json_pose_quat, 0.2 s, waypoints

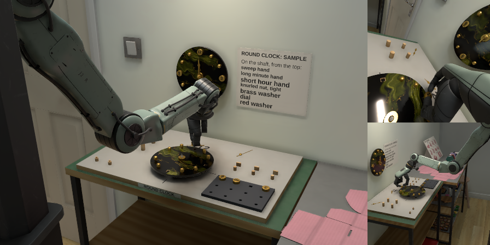R 680 -199 916, 0 0 -100, 95 33 0, 7, tips 22 37 129, 25 72 131, 8 54 76, -13 51 67. Base. Camera -572 -467 1517, 90 22 -38, 23 -97 -2
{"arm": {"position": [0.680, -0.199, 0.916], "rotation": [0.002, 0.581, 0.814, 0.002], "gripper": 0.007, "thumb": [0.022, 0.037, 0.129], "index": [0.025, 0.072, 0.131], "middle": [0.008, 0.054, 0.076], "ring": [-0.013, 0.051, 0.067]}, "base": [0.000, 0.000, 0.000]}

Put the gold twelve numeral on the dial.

{"arm": {"position": [0.680, -0.199, 0.912], "gripper": 0.000, "thumb": [0.023, 0.041, 0.127], "index": [0.025, 0.067, 0.129]}}
